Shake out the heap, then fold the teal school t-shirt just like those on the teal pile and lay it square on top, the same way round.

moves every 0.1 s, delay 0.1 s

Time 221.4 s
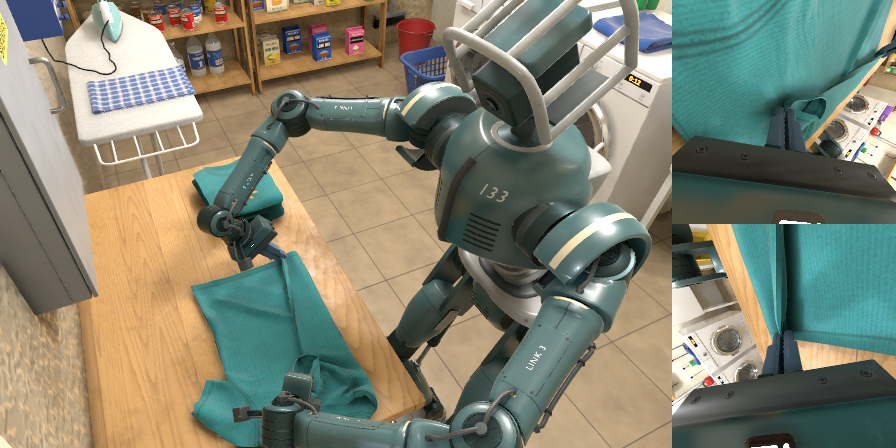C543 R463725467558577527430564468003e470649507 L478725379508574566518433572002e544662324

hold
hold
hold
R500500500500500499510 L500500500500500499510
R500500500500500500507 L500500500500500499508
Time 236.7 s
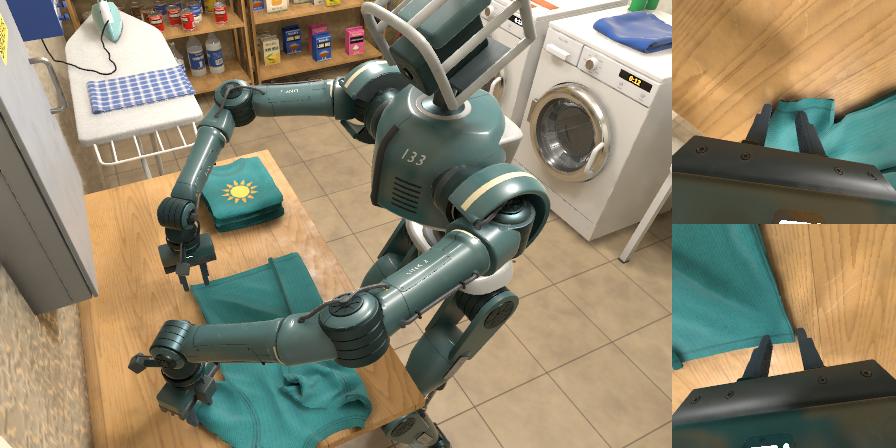C543 R414726444500600500409500459035e437645510 L431724367500600500541500591034e502646357

R500506500 L500510500500503500500
R500506500 L500509501
R500505500 L500508500
R500505500 L500508500
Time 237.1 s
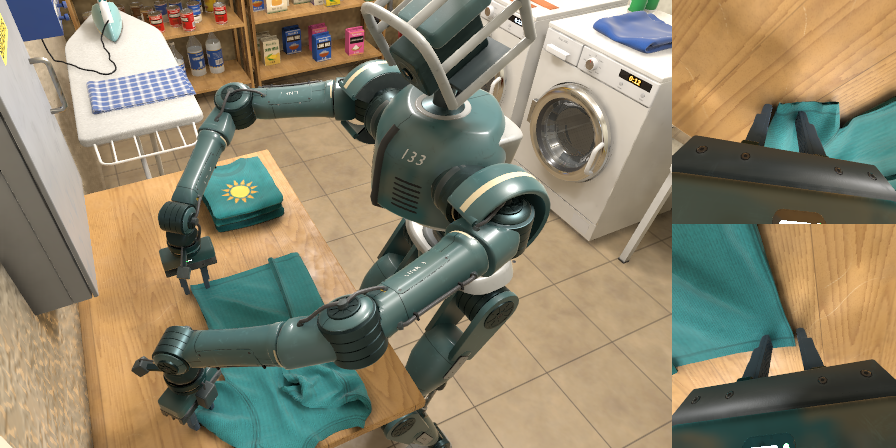C543 R414728444500600500409500459035e437646510 L431727367500600500543500590034e501647357

R499505500 L500510500
R499505499 L500511500
R499503499 L501512500
hold
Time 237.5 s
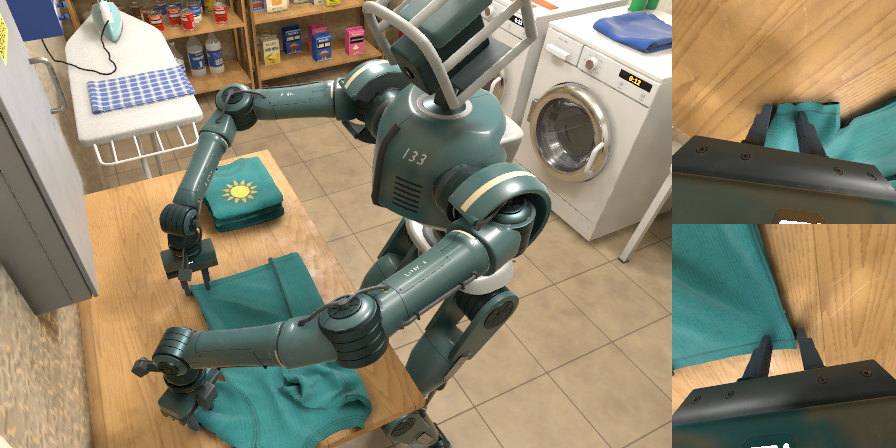C543 R414730444500600500409500458035e437647509 L431727367500600500543500590034e501648358

hold
hold
R499501499
R498502499
R498502498
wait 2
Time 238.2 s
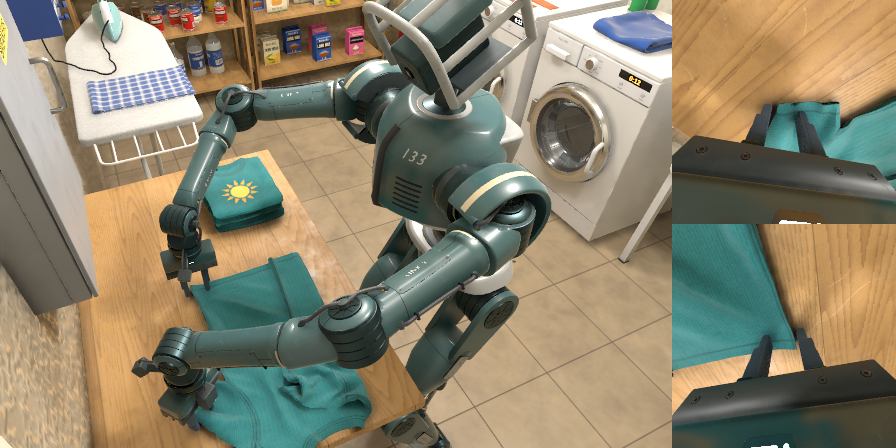C543 R414730444500600500409500459035e438647509 L431727367500600501543500590034e501648358

hold
L500509500
L500507500
L500505500
L500503500
hold
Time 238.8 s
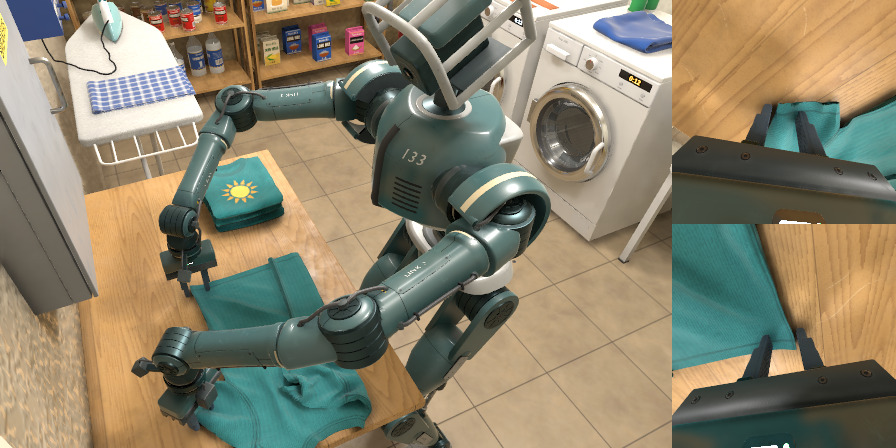C543 R414730444500600500409500458035e437647509 L431727367500600500543500590034e501648357

L500503500
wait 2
R502501501500500500492 L501503503500500500494
R504501502500500500485 L502503505500500500487
R505501503 L503502506
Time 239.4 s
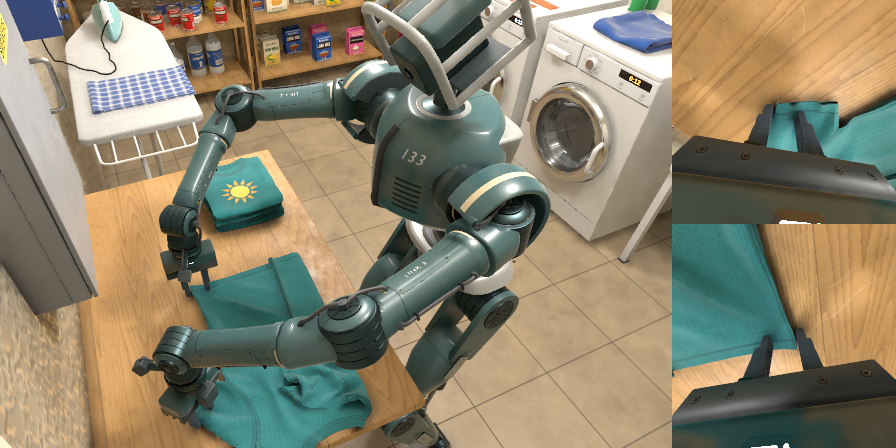C543 R415730444500600500409500458024e437647510 L431727369500600500544500590022e501648357

R504501502500500500490 L503502504500500500490
R504501502 L502502504500500500490
R504501502500500500493 L502502503500500500494
R503501501 L502502503
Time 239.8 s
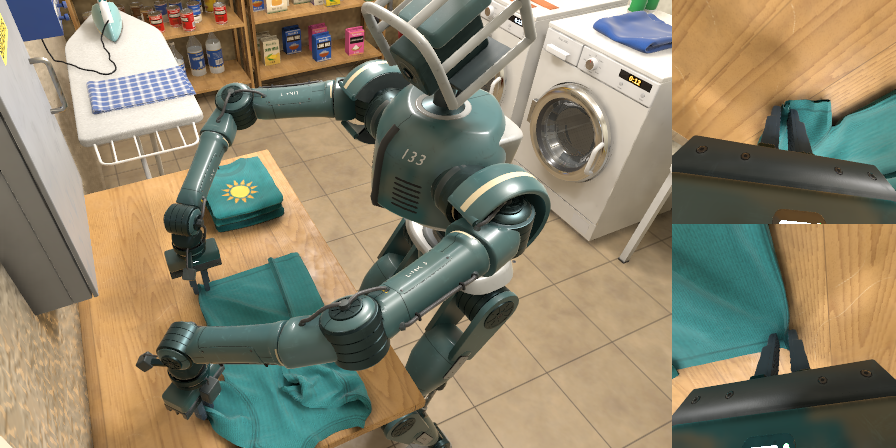C543 R417730445500600500409500458010e437646511 L432727370500600500544500590007e502647357

R502501501 L502502502500499500503e499497500
hold
hold
hold
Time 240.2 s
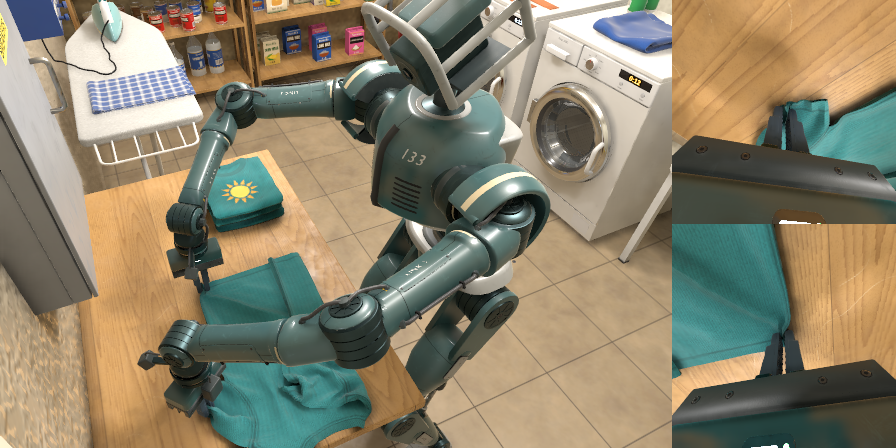C543 R417730445500600500409500458006e437646512 L432727371500600500543500590007e502646356

R500501500500500500495 L501502501500500500495
R501501500
L501502501
hold
hold
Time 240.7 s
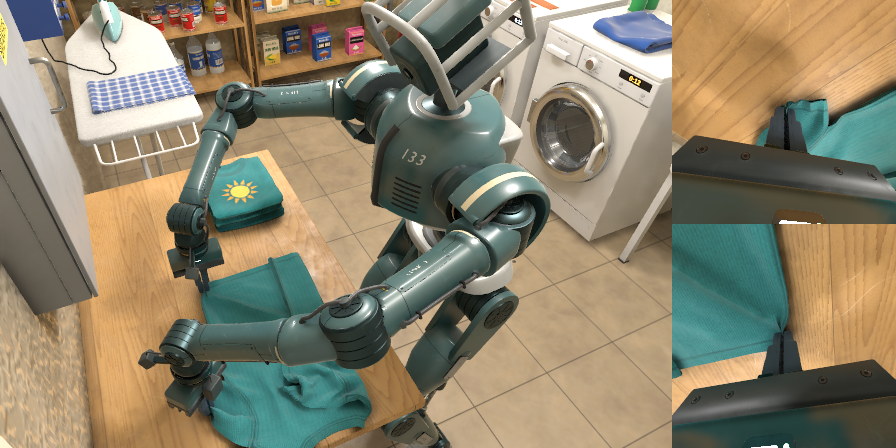C543 R418730445500600500409500458002e438646512 L432727371499600500543500590003e502646356

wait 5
R500499501499500501500 L500500498503501500500
R499498502499500503500 L500498495505501501500
R498496503499500503500 L501496493507501502500
R499495503498500503500 L500495494507501502500
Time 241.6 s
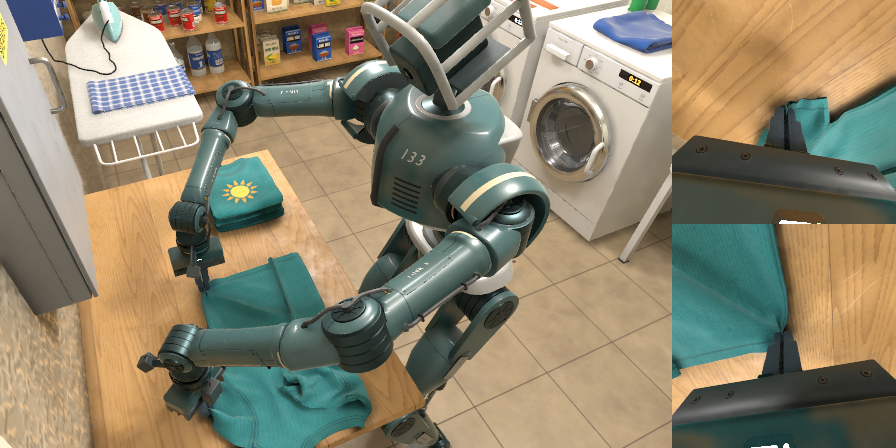C543 R417729446497600499409497458002e438645514 L433726369498600506544495589003e504646354

R499496503498500503500 L500495494507501501500
R499496503499500504500 L500494495507501501500
R498496502499500504500 L500494494507501502500
R499496502498501503500 L500495495506501502500
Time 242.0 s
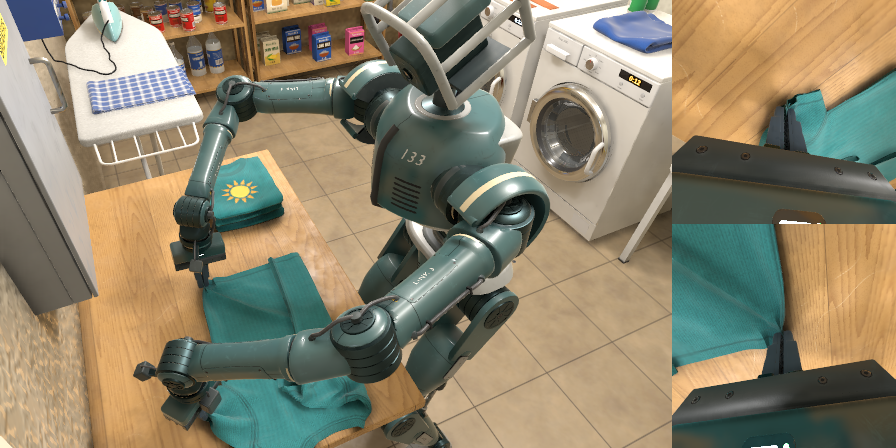C543 R417727447492600497409492458002e438644516 L433724367496599515546488588003e506647352

L500497497504501501500
R500499501
hold
hold
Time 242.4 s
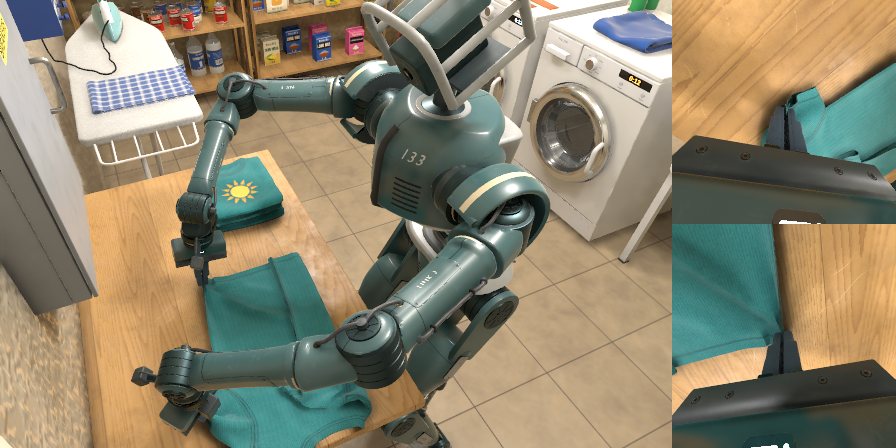C543 R417726447491599495409490459002e438643518 L433723366495598520547484587003e508648350

hold
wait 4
R502499501500500502500 L503496501501503502500
R503497501499500504500 L506491502503505503500
R503496501498500504500 L508488502504506503500
